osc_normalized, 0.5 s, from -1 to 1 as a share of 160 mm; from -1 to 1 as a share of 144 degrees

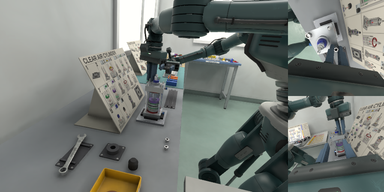R 424 -256 966, 12 99 -1, 99 -12 0, 40. L 475 -94 951, 1 0 -100, 85 -53 1, 12. Base. Camera 376 608 1143, 16 -92 -37, -98 -20 7

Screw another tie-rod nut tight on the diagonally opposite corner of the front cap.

[0.000, 0.000, 0.000, 0.000, 0.000, 0.000, 0.27, -0.001, 0.000, -0.002, 0.005, 0.002, -0.435, 1.00, 0.000, 0.000, 0.000]
